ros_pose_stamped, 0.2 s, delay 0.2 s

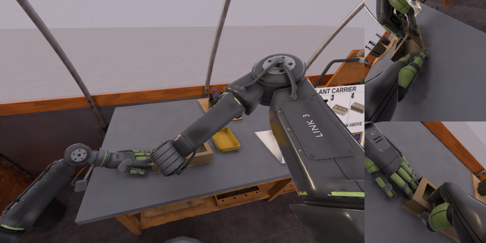R 381 -5 840, -1 0 -100, 100 2 -1, 0, tips 16 41 121, 17 52 122, 7 44 64, -10 41 58, -22 40 52. L 423 124 765, 6 -17 -98, -6 98 -17, 33, tips 55 -104 74, 27 -146 93, 5 -157 96, -18 -146 95, -39 -122 87. Base. Camera 104 -17 1284, 75 -16 -64, -21 -98 0
right_pose: {position: {x: 0.3813, y: -0.0052, z: 0.8399}, orientation: {x: -0.699, y: -0.715, z: 0.004, w: 0.002}}
right_gripper: {position: 0.0000}
right_thumb: {thumb_x: 0.0164, thumb_y: 0.0414, thumb_z: 0.1213}
right_index: {index_x: 0.0171, index_y: 0.0524, index_z: 0.1220}
right_middle: {middle_x: 0.0065, middle_y: 0.0442, middle_z: 0.0643}
right_ring: {ring_x: -0.0097, ring_y: 0.0408, ring_z: 0.0577}
right_little: {little_x: -0.0215, little_y: 0.0405, little_z: 0.0523}
left_pose: {position: {x: 0.4230, y: 0.1236, z: 0.7653}, orientation: {x: -0.031, y: 0.995, z: -0.086, w: 0.027}}
left_gripper: {position: 0.0327}
left_thumb: {thumb_x: 0.0554, thumb_y: -0.1039, thumb_z: 0.0742}
left_index: {index_x: 0.0273, index_y: -0.1460, index_z: 0.0930}
left_middle: {middle_x: 0.0046, middle_y: -0.1574, middle_z: 0.0964}
left_ring: {ring_x: -0.0178, ring_y: -0.1465, ring_z: 0.0954}
left_little: {little_x: -0.0394, little_y: -0.1216, little_z: 0.0871}
base: {forward: 0.0000, left: 0.0000, turn_left: 0.000}

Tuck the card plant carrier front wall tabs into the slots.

right_pose: {position: {x: 0.3823, y: -0.0053, z: 0.8238}, orientation: {x: -0.695, y: -0.719, z: -0.001, w: -0.004}}
right_thumb: {thumb_x: 0.0196, thumb_y: 0.0712, thumb_z: 0.1048}
right_index: {index_x: 0.0223, index_y: 0.0265, index_z: 0.1072}
right_middle: {middle_x: 0.0065, middle_y: 0.0452, middle_z: 0.0623}
right_ring: {ring_x: -0.0098, ring_y: 0.0409, ring_z: 0.0575}
right_little: {little_x: -0.0214, little_y: 0.0408, little_z: 0.0512}
left_pose: {position: {x: 0.4199, y: 0.1268, z: 0.7542}, orientation: {x: -0.028, y: 0.998, z: -0.053, w: 0.019}}
left_gripper: {position: 0.0167}
left_thumb: {thumb_x: 0.0552, thumb_y: -0.1035, thumb_z: 0.0743}
left_index: {index_x: 0.0282, index_y: -0.1374, index_z: 0.1034}
left_middle: {middle_x: 0.0044, middle_y: -0.1387, middle_z: 0.1168}
left_ring: {ring_x: -0.0178, ring_y: -0.1405, ring_z: 0.1024}
left_little: {little_x: -0.0397, little_y: -0.1231, little_z: 0.0844}
base: {forward: -0.0002, left: -0.0002, turn_left: 0.000}
